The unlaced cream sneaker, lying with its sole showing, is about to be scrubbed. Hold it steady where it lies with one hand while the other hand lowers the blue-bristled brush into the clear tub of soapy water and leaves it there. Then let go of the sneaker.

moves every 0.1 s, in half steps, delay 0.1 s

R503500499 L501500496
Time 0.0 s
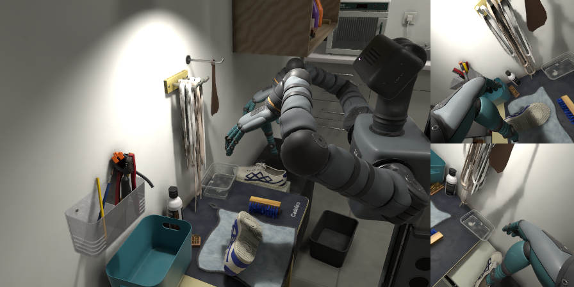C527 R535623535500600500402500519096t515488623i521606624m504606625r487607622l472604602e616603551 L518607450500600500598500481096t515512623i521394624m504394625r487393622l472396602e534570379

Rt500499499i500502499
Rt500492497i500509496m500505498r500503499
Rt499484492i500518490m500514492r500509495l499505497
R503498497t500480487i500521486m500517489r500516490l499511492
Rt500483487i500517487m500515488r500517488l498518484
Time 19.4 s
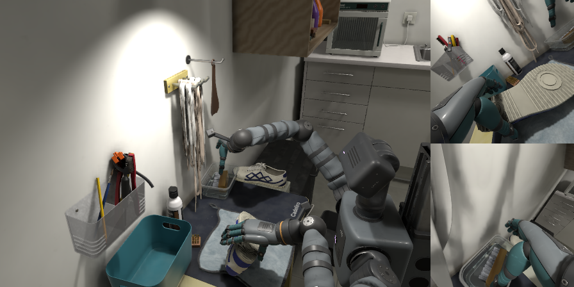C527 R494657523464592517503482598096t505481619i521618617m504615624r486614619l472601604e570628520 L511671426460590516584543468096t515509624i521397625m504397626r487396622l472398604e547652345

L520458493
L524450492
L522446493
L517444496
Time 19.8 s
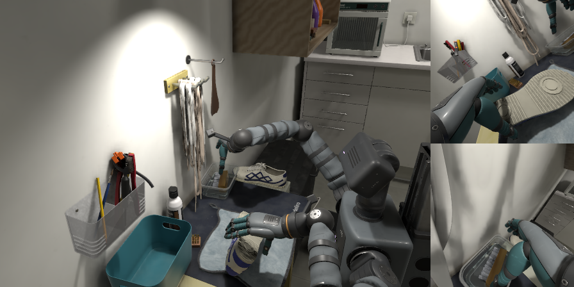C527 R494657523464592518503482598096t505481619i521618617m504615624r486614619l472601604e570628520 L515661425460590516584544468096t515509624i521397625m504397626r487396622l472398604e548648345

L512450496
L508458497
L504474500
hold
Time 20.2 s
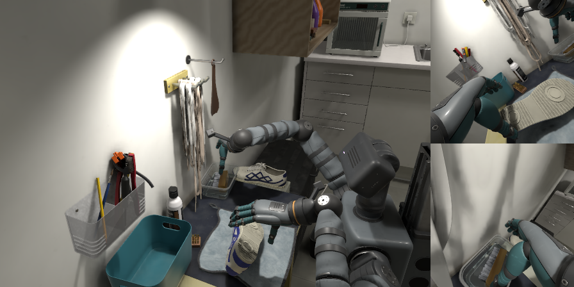C527 R494657523464592518503482598096t505481619i521618617m504615624r486614619l472601604e570628520 L517651424460590516584543468096t515509624i521397625m504397626r487396622l472398604e549645347

hold
hold
hold
hold
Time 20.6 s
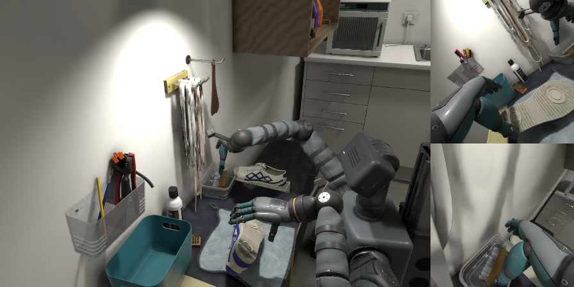C527 R494657523464592518503482598096t505481619i521618617m504615624r486614619l472601604e570628520 L517651424460590516584543468096t515509624i521397625m504397626r487396622l472398604e549644347

hold
hold
hold
hold
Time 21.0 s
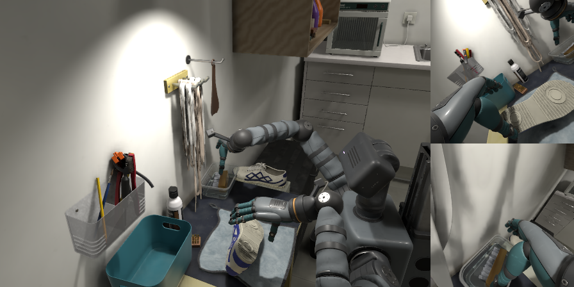C527 R494657523464592518503482598096t505481619i521618617m504615624r486614619l472601604e570628520 L517651424460590516584543468096t515509624i521397625m504397626r487396622l472398604e549645347

done
